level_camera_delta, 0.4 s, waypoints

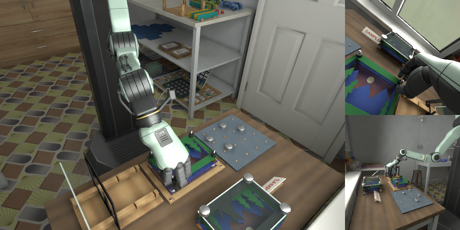R 3 513 394, 0 100 0, 59 0 -81, 22, tips 19 35 148, 31 77 150, 8 77 150, -13 48 79. Base. Camera 1304, 0 61 79, 100 -1 0

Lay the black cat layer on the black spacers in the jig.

R487468496500519500504t500498500i500502500m500502500r500500500 B500500500
